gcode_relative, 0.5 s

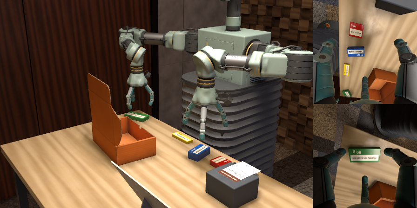R 341 -282 77, 0 0 -100, 18 98 0, 102, tips 0 -59 147, 51 30 147, -51 30 147. L 410 241 150, 0 0 -100, 74 67 0, 142, tips 0 82 146, 71 -41 147, -71 -41 147. Base. Camera 1233 1083 657, -56 -76 -34, -80 59 -1

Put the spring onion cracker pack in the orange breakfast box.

T1 G91 G1 X-0.4 Y-0.6 Z-3.1 A0.0 B0.0 C0.0 S103.0
